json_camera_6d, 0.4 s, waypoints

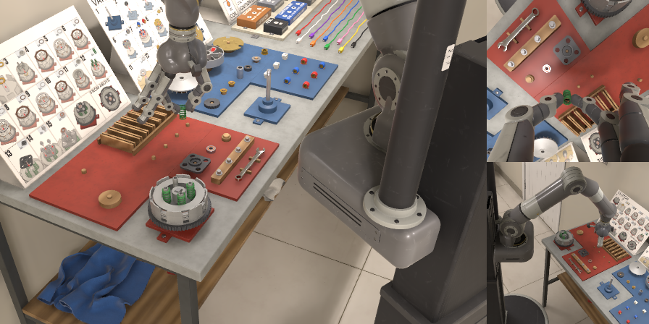R -146 -137 1353, -7 80 60, -93 17 -33, 10, tips 0 -19 175, 30 104 173, 0 14 177, -30 102 174. Base. Camera 862, 1 -79 -61
{"arm": {"position": [-0.146, -0.137, 1.353], "rotation": [0.367, 0.577, -0.730, -0.928, 0.170, -0.332], "gripper": 0.010, "thumb": [0.000, -0.019, 0.175], "index": [0.030, 0.104, 0.173], "middle": [0.000, 0.014, 0.177], "ring": [-0.030, 0.102, 0.174]}, "base": [0.000, 0.000, 0.000]}

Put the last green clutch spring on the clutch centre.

{"arm": {"position": [-0.146, -0.058, 1.235], "rotation": [0.367, 0.572, -0.733, -0.928, 0.171, -0.330], "gripper": 0.000, "thumb": [0.000, -0.002, 0.168], "index": [0.030, 0.109, 0.170], "middle": [0.000, -0.011, 0.164], "ring": [-0.030, 0.108, 0.170]}, "base": [0.000, 0.000, 0.000]}
